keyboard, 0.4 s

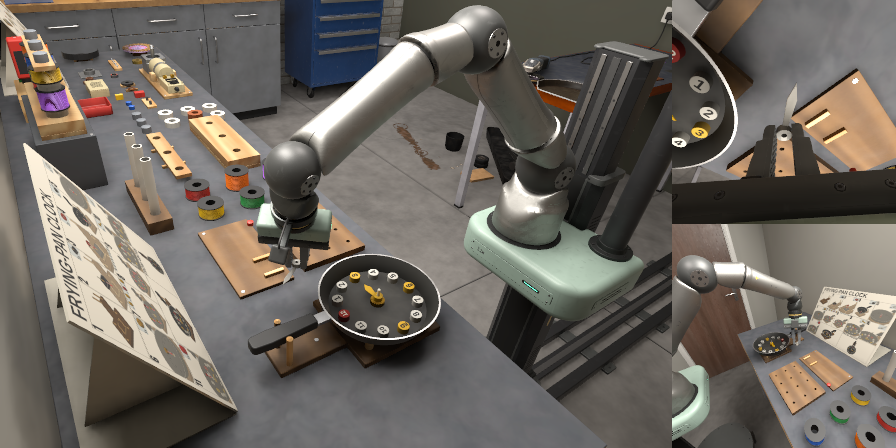R -37 517 626, 1 95 31, -100 -1 8, 15. Camera 600, 3 57 82, 100 -6 0

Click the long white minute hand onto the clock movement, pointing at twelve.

> d95 r13 s34 e25 x7
